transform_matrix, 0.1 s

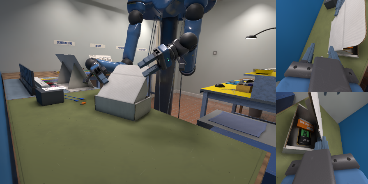R 578 -103 135, 42 84 -35, 65 0 76, 4. L 596 112 219, 48 -69 -55, -73 3 -68, 49. Base. Camera 1171 380 272, -87 -44 -23, -46 89 4
right matrix: -0.636 0.650 0.417 0.578 0.546 -0.003 0.838 -0.103 0.546 0.760 -0.353 0.135; gripper: 0.004
left matrix: -0.483 -0.733 0.478 0.596 -0.726 0.030 -0.687 0.112 0.489 -0.679 -0.547 0.219; gripper: 0.049
base: 0.000 0.000 0.000

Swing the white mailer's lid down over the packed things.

right matrix: -0.640 0.643 0.420 0.578 0.540 -0.013 0.842 -0.103 0.547 0.766 -0.339 0.136; gripper: 0.003
left matrix: -0.413 -0.760 0.503 0.576 -0.791 0.025 -0.612 0.071 0.452 -0.650 -0.611 0.233; gripper: 0.056
